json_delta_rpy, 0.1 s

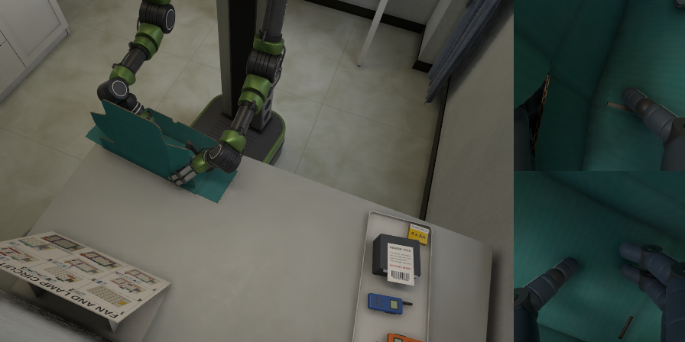R 561 -29 803, 31 12 -95, 54 -84 7, 40, tips 0 -30 146, 12 28 147, -12 28 146. L 591 135 811, 53 -63 -57, -84 -29 -46, 46, tips 0 31 145, 12 -32 146, -12 -32 147. Base. Camera 995 627 1904, -44 -21 -87, -50 87 4

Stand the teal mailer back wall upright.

{"right": {"position": {"x": 1.1, "y": -21.1, "z": 3.2}, "grip": 0.24, "thumb": {"thumb_x": 0.0, "thumb_y": 2.2, "thumb_z": -0.5}}, "left": {"grip": 0.44}}
